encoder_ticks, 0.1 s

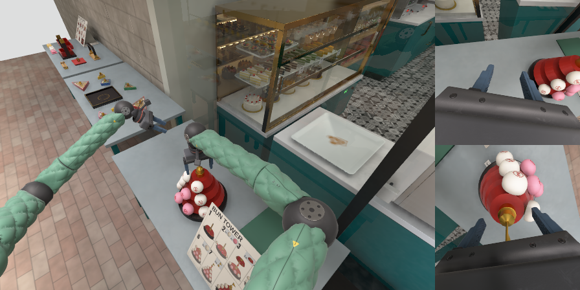R joints 94 11 -99 84 -86 82 -157, 804 157 249, 0 0 -100, -77 64 0, 97. L joints 40 50 -20 89 -98 69 -31, 914 460 287, 54 -54 -64, -71 -71 0, 56. Torso joints 731. Base. Camera 313 -254 998, 61 39 -69, 53 -85 -1
3113,2172,925,3003,1070,2983,257,97,2507,2616,1816,3065,938,2836,1698,56,731,0,0,2048

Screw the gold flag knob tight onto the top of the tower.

3112,2171,925,3002,1070,2984,256,57,2507,2616,1816,3065,938,2836,1698,56,731,0,0,2048
